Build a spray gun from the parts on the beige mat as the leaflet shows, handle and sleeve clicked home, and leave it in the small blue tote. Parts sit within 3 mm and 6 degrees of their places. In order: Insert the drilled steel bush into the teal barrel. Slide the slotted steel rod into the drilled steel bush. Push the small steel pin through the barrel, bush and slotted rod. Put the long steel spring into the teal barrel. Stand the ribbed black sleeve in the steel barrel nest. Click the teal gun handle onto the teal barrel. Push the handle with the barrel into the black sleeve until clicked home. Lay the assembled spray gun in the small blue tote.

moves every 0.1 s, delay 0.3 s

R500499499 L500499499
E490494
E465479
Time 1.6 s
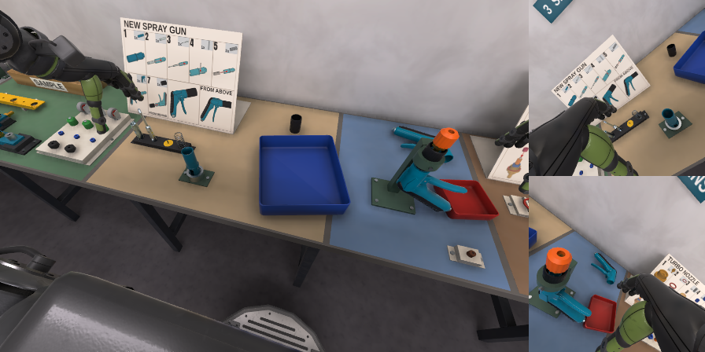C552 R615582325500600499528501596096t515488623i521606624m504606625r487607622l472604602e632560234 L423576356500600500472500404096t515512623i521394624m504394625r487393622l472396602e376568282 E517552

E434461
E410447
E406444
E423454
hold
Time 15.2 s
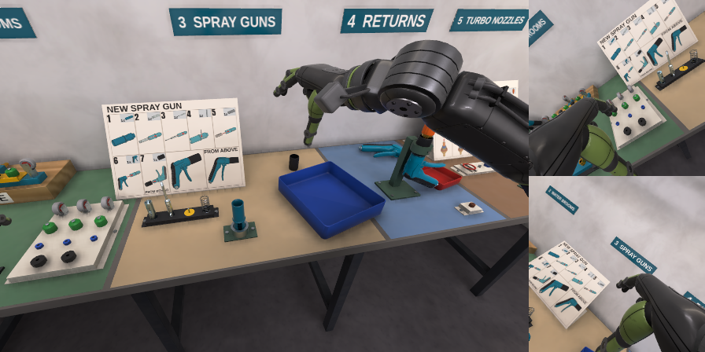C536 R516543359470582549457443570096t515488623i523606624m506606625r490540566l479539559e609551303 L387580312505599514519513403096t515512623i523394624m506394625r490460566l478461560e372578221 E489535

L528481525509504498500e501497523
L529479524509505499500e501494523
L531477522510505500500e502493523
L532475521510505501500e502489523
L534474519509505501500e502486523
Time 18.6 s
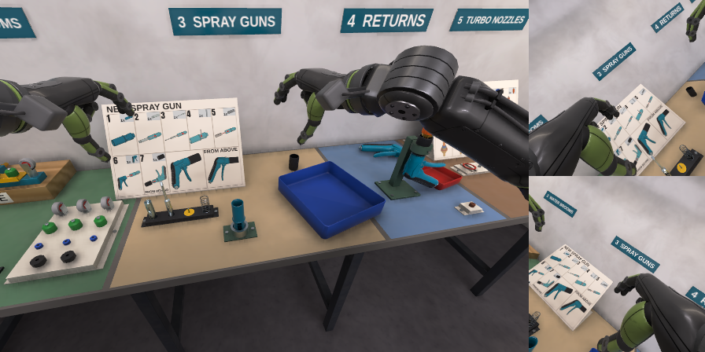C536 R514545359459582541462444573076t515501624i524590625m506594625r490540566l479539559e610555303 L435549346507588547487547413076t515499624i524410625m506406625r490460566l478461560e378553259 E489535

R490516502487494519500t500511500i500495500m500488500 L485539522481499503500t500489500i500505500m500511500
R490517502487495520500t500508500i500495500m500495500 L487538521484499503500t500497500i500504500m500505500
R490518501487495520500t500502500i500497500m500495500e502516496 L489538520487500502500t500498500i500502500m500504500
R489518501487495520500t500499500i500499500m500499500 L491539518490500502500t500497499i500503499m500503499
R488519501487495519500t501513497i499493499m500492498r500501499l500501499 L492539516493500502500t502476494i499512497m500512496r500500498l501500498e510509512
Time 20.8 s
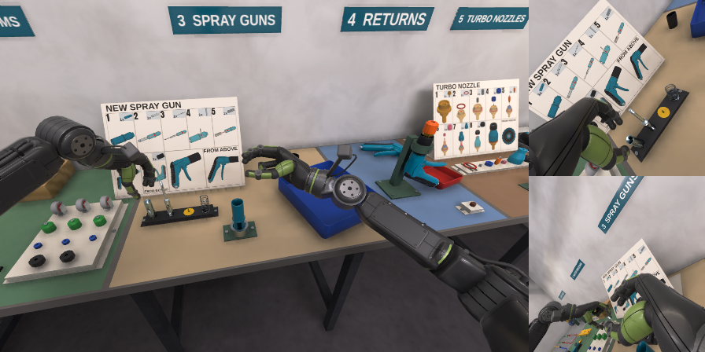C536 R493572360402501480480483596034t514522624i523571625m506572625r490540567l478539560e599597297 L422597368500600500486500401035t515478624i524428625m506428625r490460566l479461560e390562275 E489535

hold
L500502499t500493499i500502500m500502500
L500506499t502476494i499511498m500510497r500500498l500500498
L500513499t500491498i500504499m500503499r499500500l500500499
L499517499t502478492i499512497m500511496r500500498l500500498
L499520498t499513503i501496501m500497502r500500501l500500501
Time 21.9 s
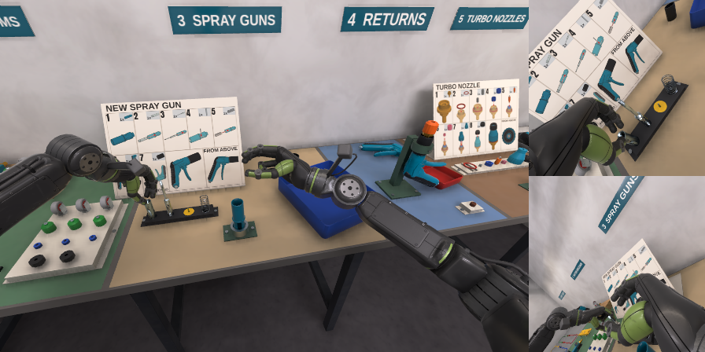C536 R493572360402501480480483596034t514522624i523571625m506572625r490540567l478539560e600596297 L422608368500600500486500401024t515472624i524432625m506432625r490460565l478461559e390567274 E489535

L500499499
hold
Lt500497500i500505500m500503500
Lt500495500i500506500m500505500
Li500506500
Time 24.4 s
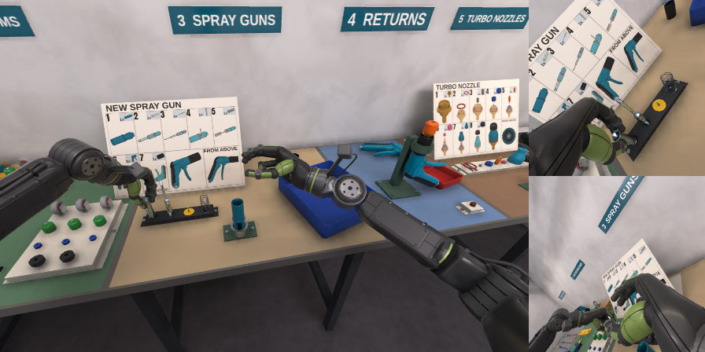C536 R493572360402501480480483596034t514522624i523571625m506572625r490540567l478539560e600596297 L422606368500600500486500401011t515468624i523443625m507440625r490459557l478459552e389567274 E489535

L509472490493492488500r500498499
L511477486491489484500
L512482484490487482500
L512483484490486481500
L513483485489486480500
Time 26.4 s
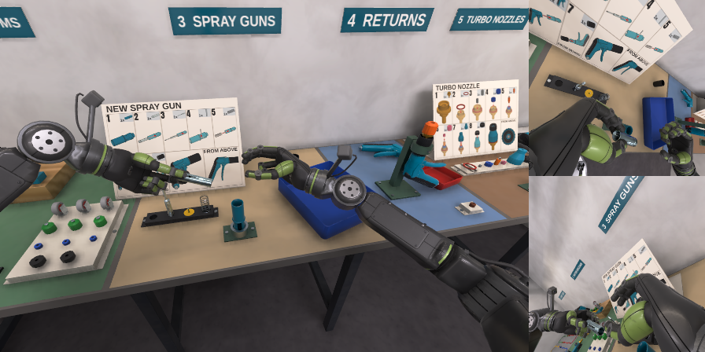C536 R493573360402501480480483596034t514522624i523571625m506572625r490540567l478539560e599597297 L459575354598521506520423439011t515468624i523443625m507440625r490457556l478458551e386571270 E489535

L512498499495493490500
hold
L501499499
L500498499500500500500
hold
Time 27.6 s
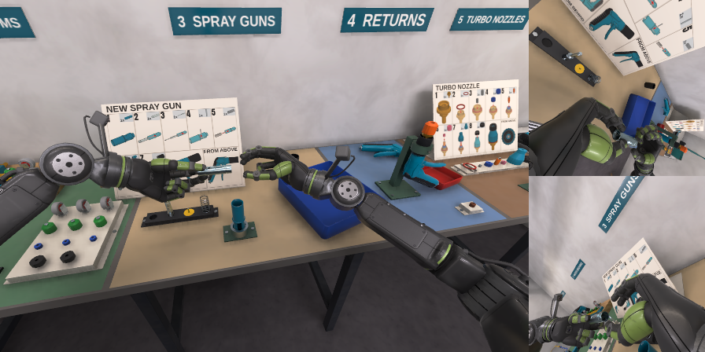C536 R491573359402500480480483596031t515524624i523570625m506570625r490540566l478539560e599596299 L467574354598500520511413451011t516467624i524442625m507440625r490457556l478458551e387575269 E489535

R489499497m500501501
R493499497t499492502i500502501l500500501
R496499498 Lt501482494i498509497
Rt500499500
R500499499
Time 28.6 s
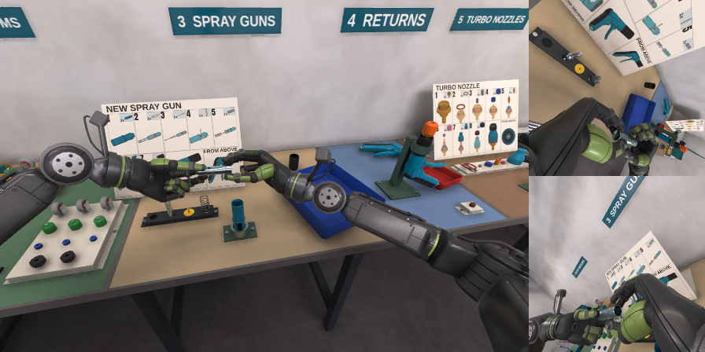C536 R483572356402500479480483596027t515526624i523568625m506568625r490540566l478539560e598589303 L467574354598500520511413451011t515468624i524443625m507440625r490457556l478458551e387575269 E489535

Rt500504500i500495500m500495500
Rt500504500i500494500m500499500
Rt500499500i500494500
Rt500507498i500497499m500495498l501500499
Rt501514496i499495498m500492497r500500497l501500497
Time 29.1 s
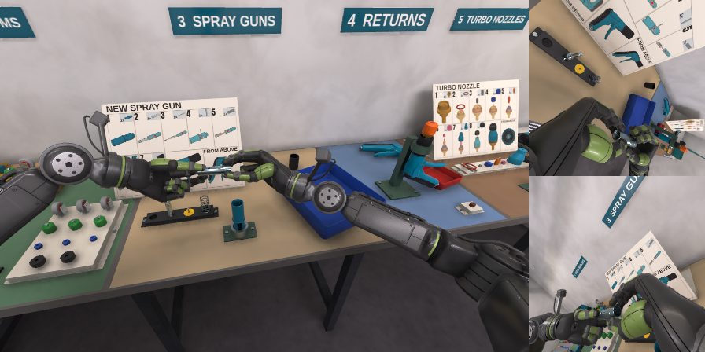C536 R483572356402500479480483596015t515531625i524560626m506561626r490540566l478539560e598589303 L467574354598500520511413451011t515468624i524443625m507440625r490457556l478458551e387575269 E489535

Rt502516495i499496497m500492497
Rt502516495i498494497m500491496r500500497l501500497
Rt502514496r500500497l501500497
hold
Rr500500497l500500498
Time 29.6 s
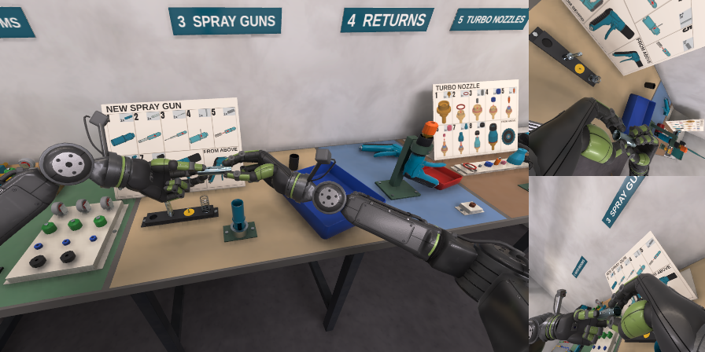C536 R483572356402500479480483596011t515533624i524558625m506561626r490540563l479539557e598589303 L467574354598500520511413451011t515468624i524443626m507440625r490457556l478458551e387575269 E489535

Rr500500497l500500498
hold
Rr500501498l500501498
hold
hold
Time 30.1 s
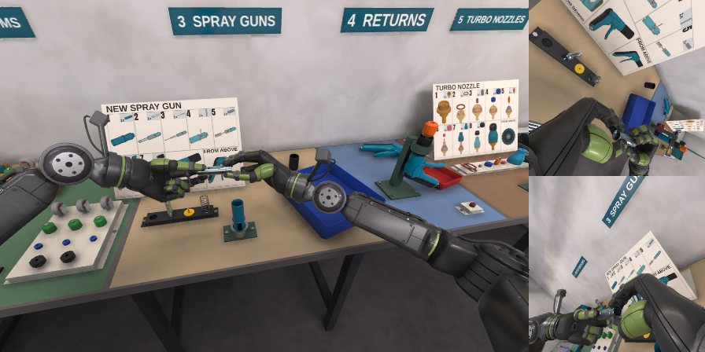C536 R483572356402500479480483596012t515533624i523558625m507561625r491540559l479539554e598589303 L467574354598500520511413451011t515468624i524443626m507440625r490457556l478458551e387575269 E489535

Rr499501499l500501499 Lt501488497i499505499m499506498
Lt500498500i500501500m500501500
Lt500502500i500498500m500498500
Rt501515495i499494498r500501499l500501499 Lt500503500i500496500m501496500
Lt500507499i500489499m500492499r500501501l500501501
Lt500509500i500489500m500491500r500501502l500500503
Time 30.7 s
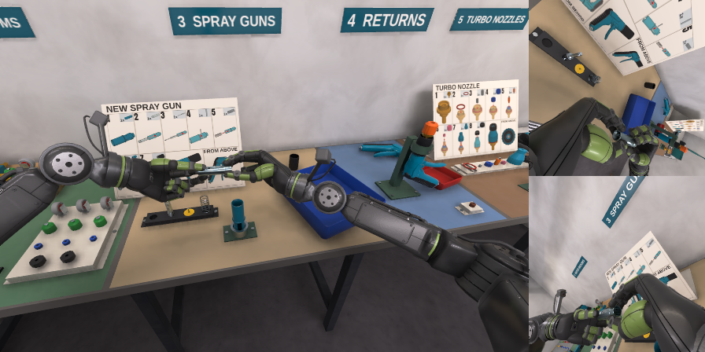C536 R483572356402500479480483596012t515533624i523558625m507560625r490542557l478541552e598589303 L467574354598500520511413451014t515469625i524442626m506439625r490457556l478458551e387575269 E489535

Lt500505500m500494500r500502506l500501504
Lt500501500r500501504l501502506
Lt500499500r500501507
Lr500501505l500500502
Lr500501503l500500502
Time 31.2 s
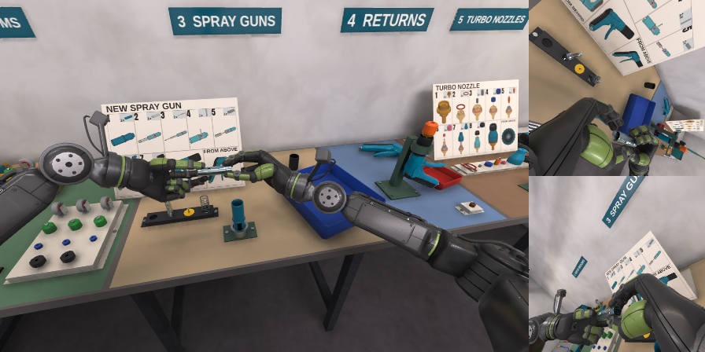C536 R483572356402500479480483596011t515533624i524558625m507561625r490542556l478542551e598589303 L467574354598500520511413451032t515477624i524430626m507430625r490459561l478459556e387575269 E489535

Lr500500502
Lr500500501
L499499498l501501501
L495499498
L489499497
L482499496
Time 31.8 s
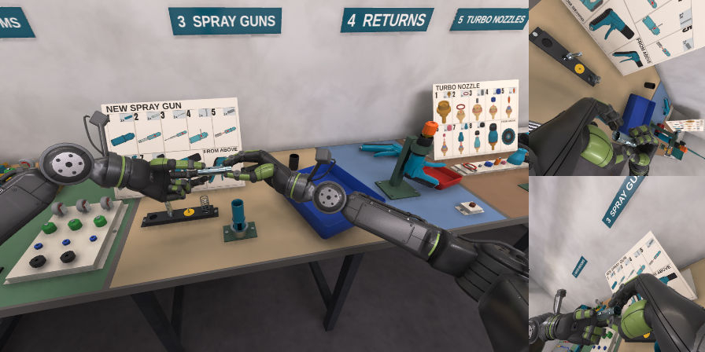C536 R483572356402500479480483596011t515533624i524558625m507561625r490542556l478542551e598589303 L467574354598500520511413451031t515476624i524430626m507430625r490460566l478461559e387575269 E489535

L481499495501501500500
L488499496
Re496510497
Re493516495
Re493515496 L500499500501501501500
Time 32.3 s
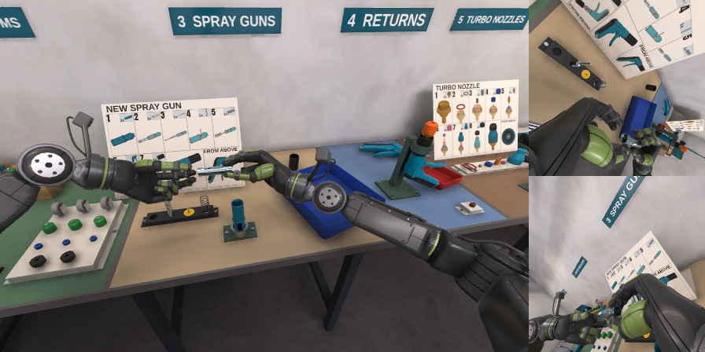C536 R483572356402500479480483596011t515533624i524558625m507561625r490542556l478542551e598590303 L459574353598500520510414450031t515476624i524430626m507430625r490460566l479461560e384575265 E489535

R500498499500500498500e498505499 L494498500504505503500
R500498498501500494500e503492503 L488496501509510506500
R502496499502501485500e507479507 L487495502512514509500
R503496499503502477500e506476509 L489495502514515510500
R504495500503503474500t501515495r500501500e501474512 L491495503515517511500
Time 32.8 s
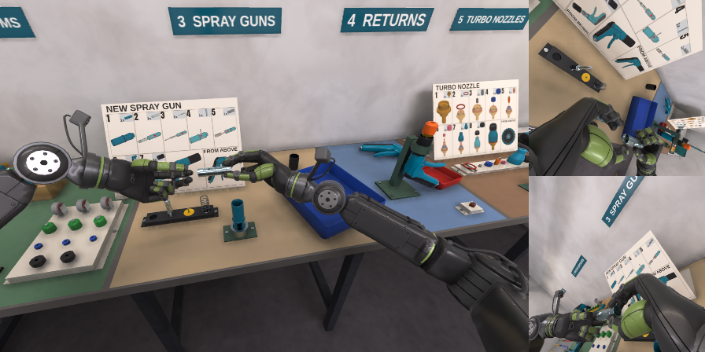C536 R483572356402505479479483596011t515533624i524558625m507561625r490542556l478542551e596593302 L456573353599504513510418444031t515476624i524430626m507430625r490460566l479461560e384575266 E489536

R503495499503503474500e497472514 L491495503516517512500
R502495500503503474500 L492494504516518512500
R501496499503503473500t502517494i499492498m499490496 L492495503516518512500
R501497498503502473500t502519493m499489495 L493494503516518512500
R501497498503502474500t502520493i498491497m499488495 L492495503516517511500
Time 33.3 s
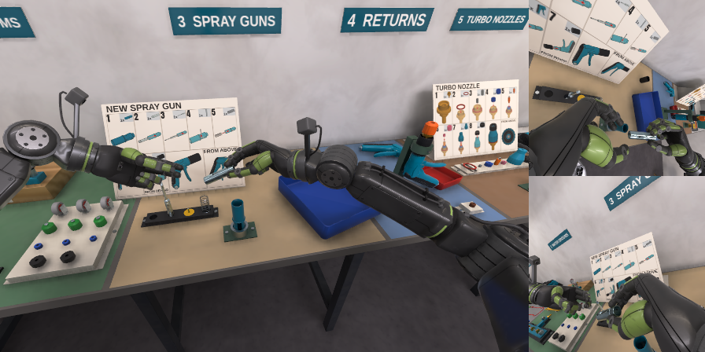C536 R484572356414548485477488596011t515533624i524558625m507561625r490543556l478542551e597579309 L451572354596525486505438422031t515476624i524430626m507430625r490460566l479461560e389572272 E489535

R500498499503502475500t501516495i498492497m500489496 L493494503516517511500
R500499499503502475500t501518494i498491497m500488495 L493494502516517512500
R500500499503502475500t500513496i499494498m500491496 L493494502516518512500
R499501498503502476500t501515495i498494498 L493495502515518512500
R498503498502502477500e473473509 L494495502515518511500
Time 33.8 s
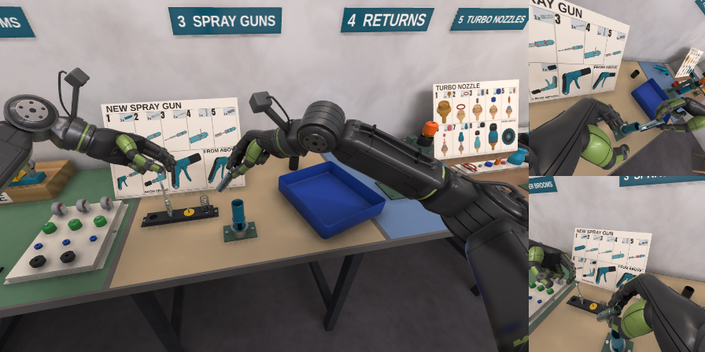C536 R486573356445583492476494597011t516533624i524558625m506560626r490543556l478542551e587564317 L446571356580551468487463408031t515476624i524430626m507430625r490460566l479461560e394566279 E489535

R498504499502503477500 L494496502516517511500
R498504499503502479500t500514496 L494497502516517512500
R497505498503501481500e472480504 L494498503516517512500
R498504498502501486500e479484502 L495499503516518512500
R499502498501501491500e486490501 L495501504516518512500
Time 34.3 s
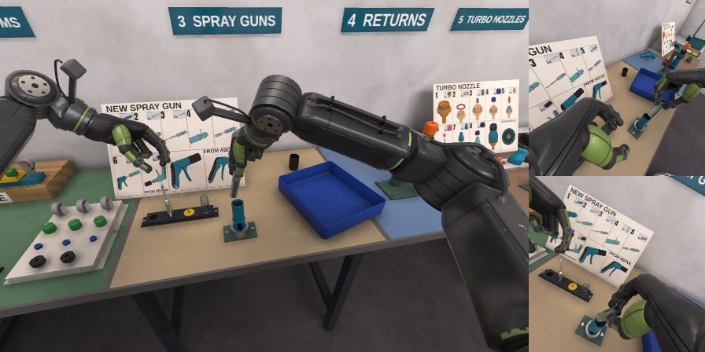C536 R486577356485599498478499598011t516533624i524558626m506560626r490543556l478542551e572550321 L441570357554576464462484409031t515476624i524430626m507430625r490460566l479461560e400559285 E489535

L496503505516518511500
R501499499500500499500 L496506506515517511500
L496512509515517511500
L497517512516518512500
L498522514516517511500
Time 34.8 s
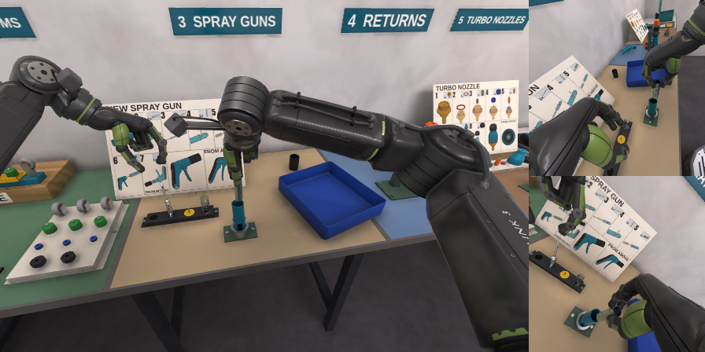C536 R486579356500600500479500598011t516533624i524558626m506560626r490543556l478542551e566546322 L437573361525594476436497423031t515476624i524430626m507430625r490460566l479461560e404556287 E489535

L499524515514515510500
L499520512511512508500
L500512508507508505500
L500505503
L501500500501501501500
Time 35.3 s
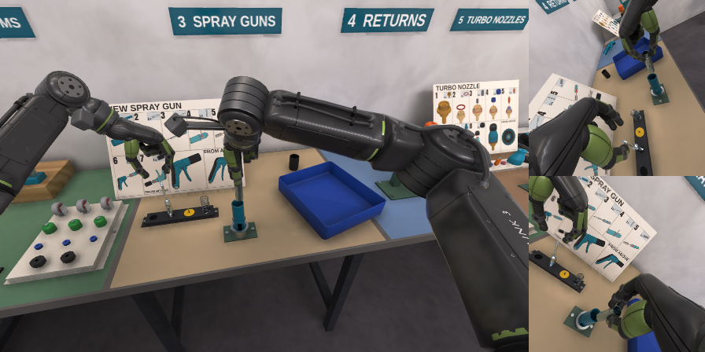C536 R486579356500600500479500598011t516533624i524558626m506560626r490543556l478542551e566546322 L434584369502600497417500445031t515476624i524430626m507430625r490460566l479461560e408558290 E489535

hold
hold
L501499498
hold
hold
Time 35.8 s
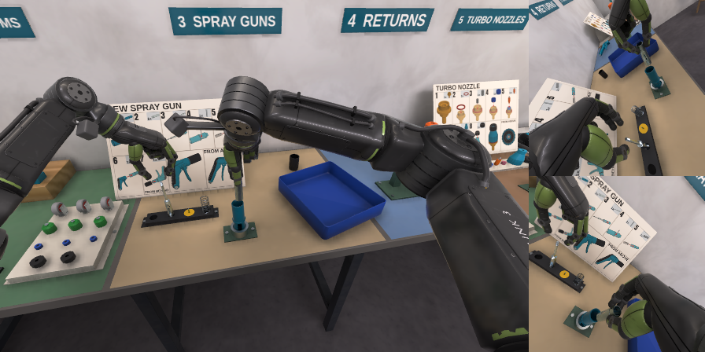C536 R486578356500600500479500598011t516533624i524558626m506560626r490543556l478542551e566546322 L434586370500600500415500447031t515476624i524430626m507430625r490460566l479461560e408559290 E489535

R501500500
hold
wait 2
R500500499 L500501499t500497500i499503499m500501500
R499502500499499500500 L500504499t500491498i499506498m499504499r500500498l500499498
R497505501498497500500 L500508499t500497500i499503500m500502500r500500499l500500499
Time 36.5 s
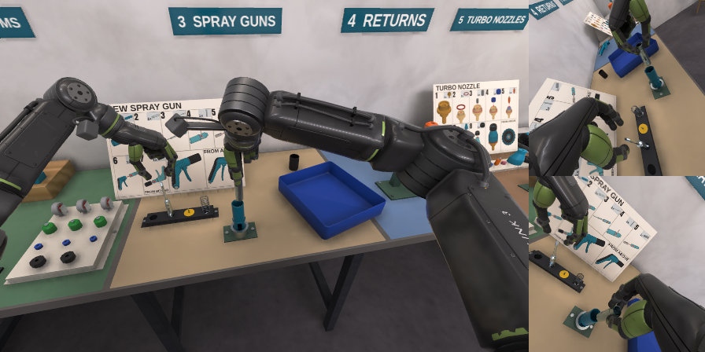C536 R486579356500600500479500598011t516533624i524558626m506560626r490543556l478542551e566546322 L434586370500600500415500447031t515476624i524430626m507430625r490460566l479461560e408559290 E489535

R496508502498496500500 L500512500t501491498i499505499m500504499r500500498l500500498
R497513502499497500500 L500515500t500504501i500498501m500499501r500500501l500500501e498505498
R499517501 L500518499
R501519499500499500500 L500520499i501496501
R501520499 L501522499
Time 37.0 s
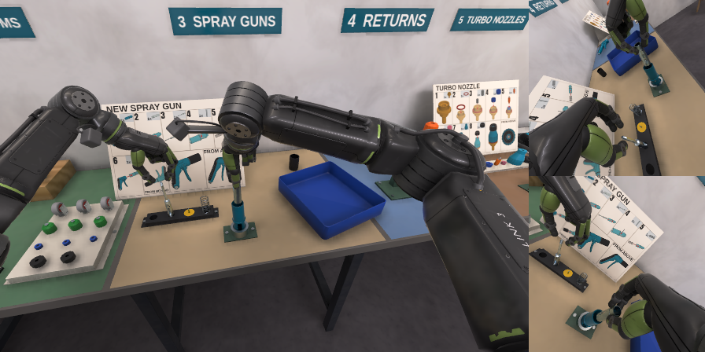C536 R484583358500600497475503597011t516533624i524558626m506560626r490543556l478542551e565548322 L434591370500600500415500447019t516469623i523435625m506434624r490460565l479461558e407561289 E489536

R501519500500500500500 L501521500
R501517499 L500522499
R500512499 L501521499
R500507499 L501518499
Rt499514496i499494498m500492497 L501513499
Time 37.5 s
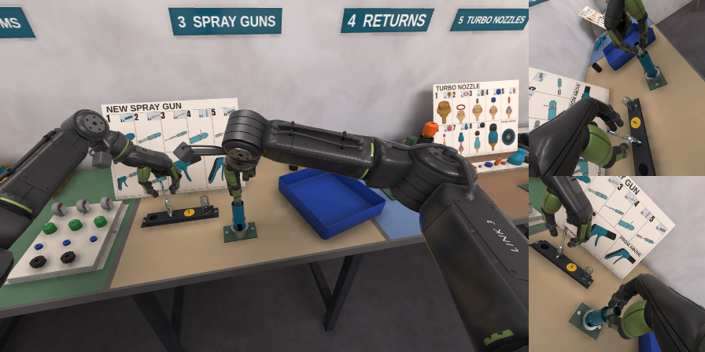C536 R485594358501600497474503597011t516533624i524558626m506560626r490543556l478542551e566554322 L433604370500600499415499447027t515474624i524432626m506432625r490460566l478461559e407568288 E489535

R501500499 L500508499
R501499499
hold
hold
hold
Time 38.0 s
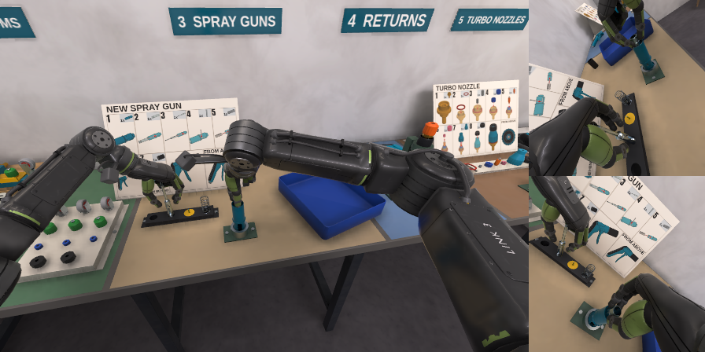C536 R485596357501600497474503597011t515533625i524558626m507561626r490543556l478542551e567556322 L433611370500600500415499447027t515474624i524432626m506432625r490460566l478461559e407571288 E489535

hold
L501498499
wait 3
Rt500507498i499497499m500495498 Lt500495500i500506500m500505500
Rt501500500i500499500m500499500
Rt500498500i500502500m500502500 Li500506500m500505500
Rt500496500i500504500m500504500 Lt500496500i500506500m500505500
Rt500494499i500509499m500507499r500499502l500499501 Li500506500m500505500
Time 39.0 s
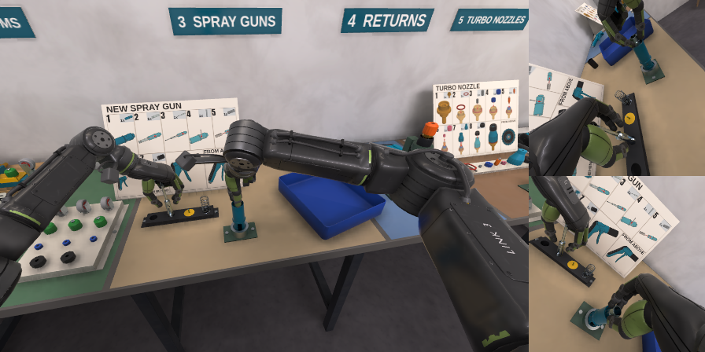C536 R484596358501600497474503597013t515532625i524558626m507561626r490543556l478542551e567556322 L434610371500600500415499447020t515471624i524436626m506435625r490460566l478461559e407571288 E489535

Rm500505499r500500504l501497503 Lt500496500i500506500m500505500
Rt500498500i500505500m500502499r500499504l500499504 Lt500496500i500506500m500505500
Rt500501500i500501500r500498506l500499503 L501499499t500496500i500507500m500505500
Rm500499500r500498505l500499505 Lt500499500i499503499m500501500
Rr500499504 Lt501493498i498504498m500503498r500500499
